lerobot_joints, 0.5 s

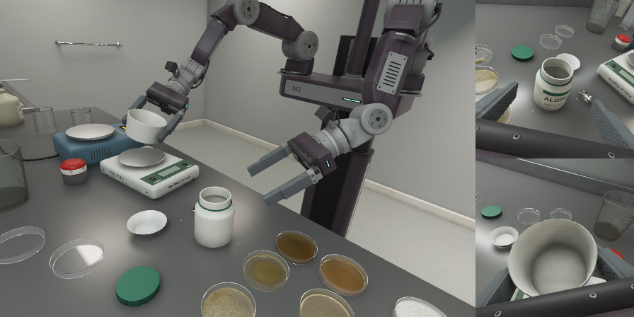R joints 17 65 81 123 34 11, 699 -247 163, 82 25 -52, 45 -83 32, 98. L joints 7 64 94 123 43 22, 636 112 131, 69 -48 -54, -57 -82 0, 110. Torso joints 830. Camera 1044 394 408, -69 -59 -41, -68 73 8
{"right_j1.pos": 16.5, "right_j2.pos": 64.6, "right_j3.pos": 81.5, "right_j4.pos": 122.9, "right_j5.pos": 34.3, "right_j6.pos": 11.4, "right_grip.pos": 89, "left_j1.pos": 7.3, "left_j2.pos": 63.6, "left_j3.pos": 94.2, "left_j4.pos": 123.2, "left_j5.pos": 42.5, "left_j6.pos": 22.3, "left_grip.pos": 100, "t1.pos": 830.4}

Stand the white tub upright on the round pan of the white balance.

{"right_j1.pos": 21.7, "right_j2.pos": 70.6, "right_j3.pos": 70.8, "right_j4.pos": 99.9, "right_j5.pos": 32.1, "right_j6.pos": 48.8, "right_grip.pos": 87, "left_j1.pos": 7.4, "left_j2.pos": 63.6, "left_j3.pos": 94.2, "left_j4.pos": 123.1, "left_j5.pos": 42.5, "left_j6.pos": 22.4, "left_grip.pos": 100, "t1.pos": 830.3}
